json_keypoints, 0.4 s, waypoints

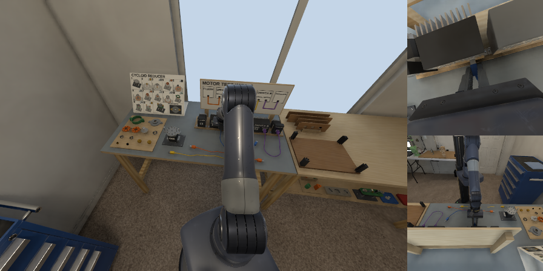R 654 -228 55, 39 -19 -90, -45 -89 -1, 14. Base. Camera 16 126 762, 63 -23 -74, -33 -94 0
{"arm": {"points": [607.5, -205.0, 163.3, 661.8, -212.9, 55.2, 646.5, -242.9, 55.0]}, "base": [0.0, 0.0, 0.000]}

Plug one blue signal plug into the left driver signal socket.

{"arm": {"points": [616.9, -208.9, 163.6, 668.6, -222.9, 55.7, 659.6, -240.8, 55.6]}, "base": [0.1, -0.1, 0.000]}
